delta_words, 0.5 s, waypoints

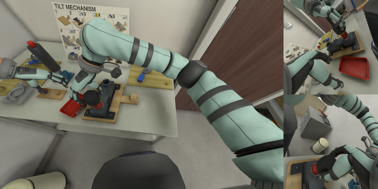R -178 307 179, -1 100 0, -83 -1 -56, 56, tips 13 5 105, 20 73 105, 6 74 105. L -349 330 230, 0 100 0, -88 0 -48, 65, tips 13 -1 105, 20 -78 106, 5 -78 105. Base. Head -6 42. Camera 440, 3 85 53, 100 -3 0

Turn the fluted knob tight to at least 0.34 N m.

R right 1 near 1 cw 4 close 10t500504500i500495500m500495500 L right 1 open 1t500500500m500500500 B500500500 E500500
